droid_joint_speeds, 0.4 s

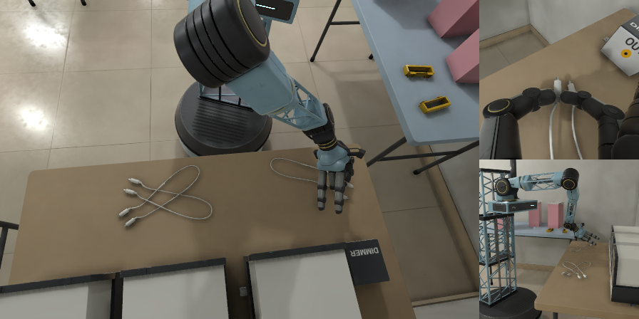R joints -10 79 40 116 3 -46 23, 502 554 39, 37 65 -66, 91 -39 13, 5, tips 0 -17 158, 30 126 156, 0 11 160, -30 126 155. Torso joints 639. Camera 859 190 883, -38 -2 -92, -22 97 7

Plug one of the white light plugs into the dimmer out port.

[-0.13, -0.09, 0.10, -0.05, 0.61, -0.39, 0.13, 1.00, 0.000, 0.000, 0.000, 0.000, 0.000, 0.000, 0.000, 0.000, 0.000, 0.000, 0.000, 0.000, 0.000]
